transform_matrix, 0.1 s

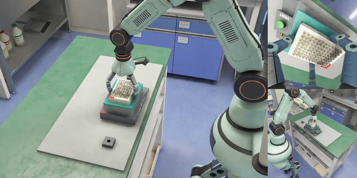R 442 -36 105, 0 0 -100, 2 100 0, 95, tips 0 -55 147, 48 27 146, -48 27 147. Base. Camera 137 881 901, 21 -74 -64, -96 -27 -1
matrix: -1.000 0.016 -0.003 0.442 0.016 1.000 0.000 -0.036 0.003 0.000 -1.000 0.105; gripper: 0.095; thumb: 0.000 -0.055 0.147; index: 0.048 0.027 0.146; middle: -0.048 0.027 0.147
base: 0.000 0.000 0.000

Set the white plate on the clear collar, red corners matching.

matrix: -1.000 0.016 -0.004 0.442 0.016 1.000 -0.002 -0.036 0.004 -0.002 -1.000 0.108; gripper: 0.099; thumb: 0.000 -0.058 0.147; index: 0.051 0.028 0.146; middle: -0.051 0.028 0.147
